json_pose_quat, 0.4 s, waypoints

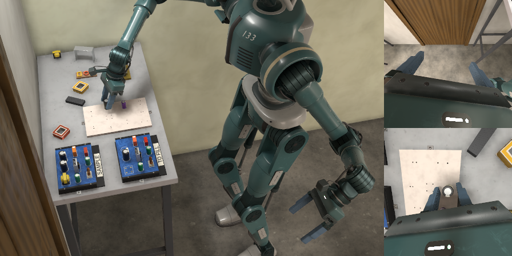R 528 -271 860, 35 5 -93, 12 -99 0, 39. L 174 559 1016, 75 -3 -66, -24 -94 -23, 110. Base. Camera 760 1230 2300, -25 -64 -73, -93 36 0
{"right": {"position": [0.528, -0.271, 0.860], "rotation": [0.013, -0.982, -0.061, -0.181], "gripper": 0.039}, "left": {"position": [0.174, 0.559, 1.016], "rotation": [0.058, -0.897, 0.159, -0.409], "gripper": 0.110}, "base": [0.000, 0.000, 0.000]}

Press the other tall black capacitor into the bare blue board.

{"right": {"rotation": [0.009, -0.981, -0.062, -0.182], "gripper": 0.000}}
